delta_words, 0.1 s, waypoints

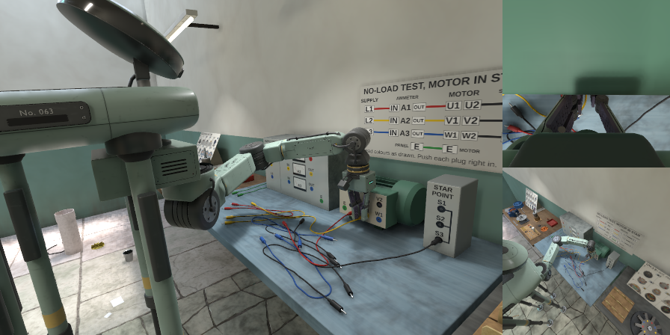R 326 370 796, 9 99 6, 52 0 -85, 11. Base. Camera 437, -2 23 97, 100 8 0

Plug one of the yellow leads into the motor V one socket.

R left 1 up 1 near 1 tipright 1 close 11 B500500500
